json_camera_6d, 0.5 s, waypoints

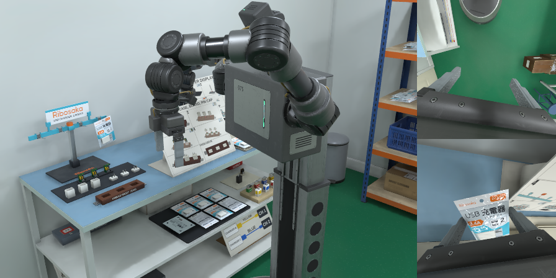R -120 -156 2399, -3 80 60, 47 -52 71, 93. L -105 40 1162, 2 93 38, 50 32 -81, 110. Base. Camera 1703, -2 -93 -38
{"right": {"position": [-0.120, -0.156, 2.399], "rotation": [-0.883, -0.306, 0.357, 0.469, -0.522, 0.712], "gripper": 0.093}, "left": {"position": [-0.105, 0.040, 1.162], "rotation": [0.866, -0.205, 0.456, 0.500, 0.317, -0.806], "gripper": 0.110}, "base": [0.000, 0.000, 0.000]}

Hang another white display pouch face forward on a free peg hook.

{"right": {"position": [-0.118, -0.157, 2.400], "rotation": [-0.883, -0.306, 0.357, 0.469, -0.522, 0.712], "gripper": 0.087}, "left": {"position": [-0.105, 0.039, 1.163], "rotation": [0.866, -0.204, 0.457, 0.500, 0.316, -0.806], "gripper": 0.110}, "base": [0.010, 0.001, 0.137]}
